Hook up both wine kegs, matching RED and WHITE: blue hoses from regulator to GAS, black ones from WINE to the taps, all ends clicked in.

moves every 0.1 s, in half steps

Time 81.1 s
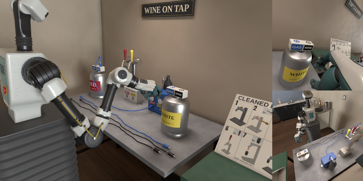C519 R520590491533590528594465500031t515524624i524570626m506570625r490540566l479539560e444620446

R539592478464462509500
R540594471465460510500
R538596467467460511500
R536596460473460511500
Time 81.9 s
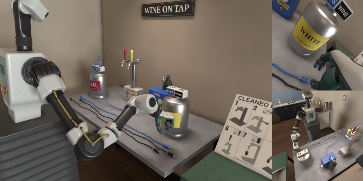C519 R534628476513599501581489557031t515524624i524570626m506570625r490540566l479539560e451608410

R509538474493482502500
R504518485
R500504494499498502500
hold
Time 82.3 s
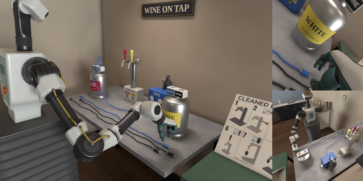C519 R536635471511599498575493566031t515524624i524570626m506570625r490540566l479539560e452605407

hold
R494518516498496499500
R492542528500494497500
R493556530501494498500
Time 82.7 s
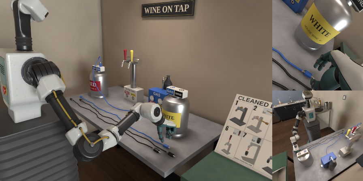C519 R535640474511599498574493567031t515524624i524570626m506570625r490540566l479539560e450609412

R495552522500496500500
R498544512
R499532504
R500514500
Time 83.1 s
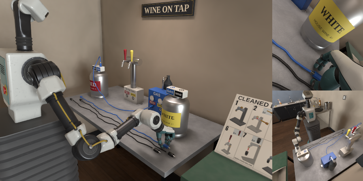C519 R535650477511599498572494569031t515524624i524570626m506570625r490540566l479539560e447614418

hold
hold
Rt500504501i500496500m500496501
R497500500500504500500t500503500i500497500m500499500l500500499
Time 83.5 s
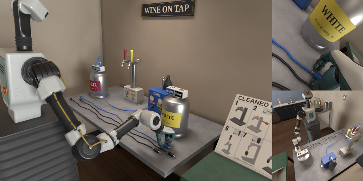C519 R535650477511599498573494568028t515525625i524568626m506568626r490540566l479539560e447614418

Rt501510498i499494499m500496499r500500498l500500498
Rt502518495i499491498m500492497r500500497l501500497
Rt502519494i499490497m500490497
Rr500500497l501501497
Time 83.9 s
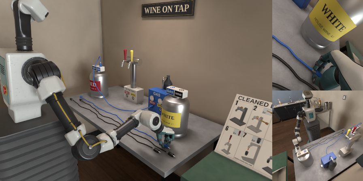C519 R535651477510599498574494567011t516536622i523561624m506563624r490540563l479539557e446615419

Rt500511497i499493498m500493498r500500497
Rl500500498
Rm500492497r500500497l500500498
R497492500t501513496i499493498l500500498
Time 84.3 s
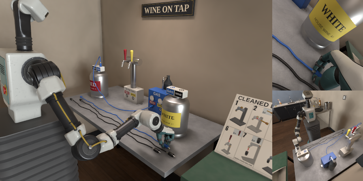C519 R535650477511599498574494567010t516536622i523560624m507562624r490540560l479540554e446615419

R497470500m499492497r500501497l500501498
R497444500501500498500
R493414505504504495500
R484394513508510494500t500514495i499492498m500491497r499501498l500501498
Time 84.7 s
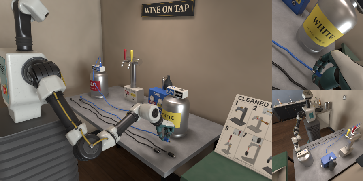C519 R535638478513599500575491566010t516536623i523560624m506562624r491541558l479541553e449612415

R468384525516516490500
R452384535526522485500
R439388540534524484500r500502499
R435392542539524485500
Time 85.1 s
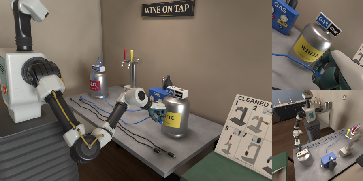C519 R525614485524596516582471550010t516536623i523559625m506562624r490542556l478541551e448610410

R439400540544524488500
R452406538549526489500
R476418535549526492500
R503430531549526495500
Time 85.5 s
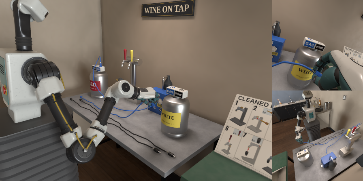C519 R518595494536583542586453520010t516536623i523559625m506562625r490543556l478541551e441617418

R526440528549526497500
R540446524549528497500
R547448522549528497500
R549448523549528497500
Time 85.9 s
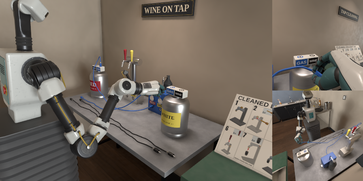C519 R527584499547564561586451485010t516536623i523559625m506562625r490543556l478541551e441621431

R550448524551528496500
R552450523551528496500
R553450524549528497500
R553452524551526499500
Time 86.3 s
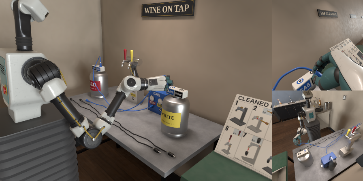C519 R539573505561539569579462452010t515536623i523559625m506562625r490543556l478541551e443620448

R552458528551524499500
R548466530548524499500
R544476532543520499500
R538486530537516500500t502515495i499492498
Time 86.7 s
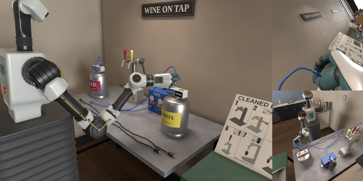C519 R549567510571518568571479433010t515536623i523559625m506562625r490543556l478541551e446616462

R530494523531512500500
R523496517524510499500
R511496509513506500500
R502496504t502517495i498492497m499490497
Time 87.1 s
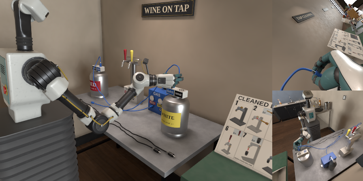C519 R555566514575507565566491425010t515535623i524558625m506562625r490543556l478541551e448613468

R497496500503500500500
hold
R496496499500500500500t502518494i499491497m500489496
hold
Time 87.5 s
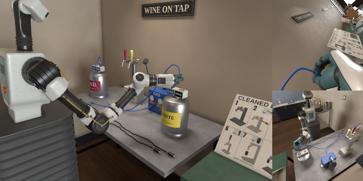C519 R555566514575507565566492425009t515536624i523558625m506562626r490543556l478541551e448613468

hold
hold
hold
R486502520504500495500t502519493i498490497m500488495
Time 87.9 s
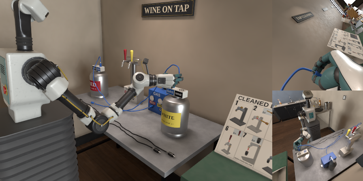C519 R555566514575506565566491425009t515535624i524558625m506562626r490543556l478541551e448613468

R475510536506500492500
R471518544508500491500
R473520538506498492500
R483524523505498497500
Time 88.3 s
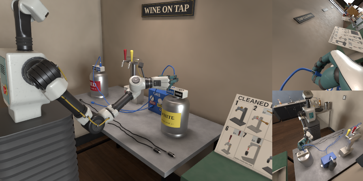C519 R550570523575499566566492425009t515535624i523557626m507561626r490543556l478541551e442615472

R491520508
R496516502501500498500
R497510500
R497506500
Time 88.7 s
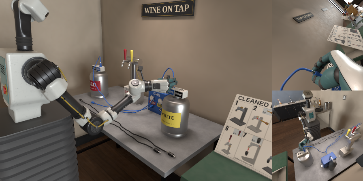C519 R549574523575498566566492425009t515535624i523557626m507561626r490543556l478541551e441616471

R497504500
R497504500
R497504500
R497504500
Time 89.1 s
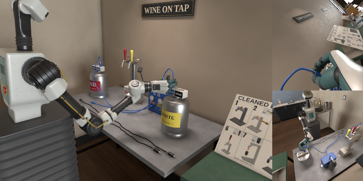C519 R549575523575498566566492425009t515535624i523557626m507562626r490543556l478541551e441616470

R497506500
hold
R499504502499500502500
hold
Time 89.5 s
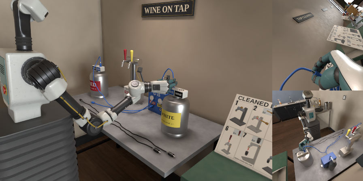C519 R549575523575498566566492425009t515535624i524557626m507562626r490543556l478541551e441616470

hold
hold
R497498500
R497492500
R497488500
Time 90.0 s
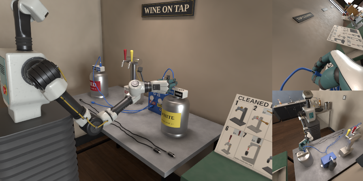C519 R549575523575498566566492425009t515535624i524557626m507561626r490543556l478541551e441616470

R497484500
hold
hold
hold
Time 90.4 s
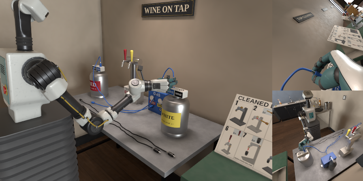C519 R549573523575499566566492425009t515535624i523557626m507561626r490543556l478541551e441616471

hold
R499496502503500500500
R500496503504500498500
R500498503
R499502502501500498500
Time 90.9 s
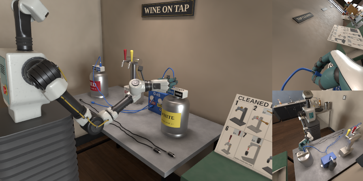C519 R550574524575497566566493425009t515535624i523557626m507561626r490543556l478541551e441616471

R497504500
R496504499
R494504500
R496502502
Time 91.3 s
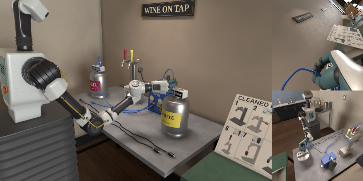C519 R550575523575496566566493425009t515535624i523557626m507562626r490543556l478541551e441616470

hold
R499502502
hold
hold
R497502500
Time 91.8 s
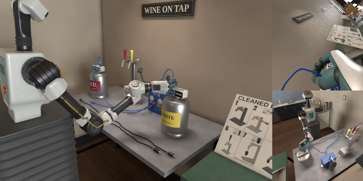C519 R550575524575496566565493425009t515535624i524557626m507562626r490543556l478541551e441616470

R497508500497500500500t503526489i498487494m498484493
R497514500496500499500t503527488
R496520499495500496500i497486494
R497524497
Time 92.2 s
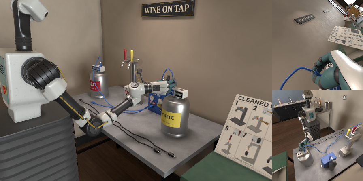C519 R549576523575494566565489425009t516536624i525557625m507562626r490543556l478541551e441617469

R498526499496500502500
R500526500
R500526503
hold
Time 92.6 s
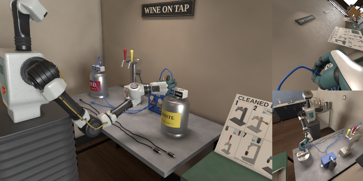C519 R548576523575494566565488425009t517536624i525558626m507562626r490543556l478541551e441617468

R502526504
hold
hold
R505530507495500503500
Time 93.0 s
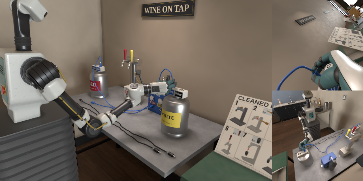C519 R548576523575494566565488425009t517536624i525558626m507562626r490543556l478541551e440617468

R506536508492500501500
R508540506492500501500
R508544506493500502500
R508546509493498505500
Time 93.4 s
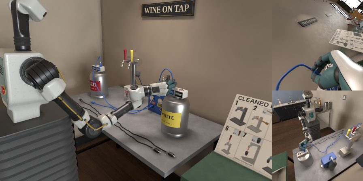C519 R548577523575493566564482425008t520538623i526560626m507562627r490543556l478541551e441617466

R508546509493498505500
R505546510
hold
R507538514t498515493i494480493
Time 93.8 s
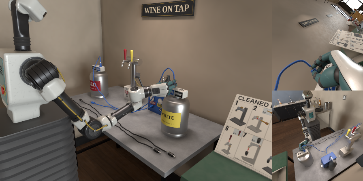C519 R548578522575493566563480425004t520545621i528566627m506562627r490543556l478541551e441618465

R509536518t498513494m499484493r500500501
R507532514501498511500
R502528510502498513500
R501522508504498514500
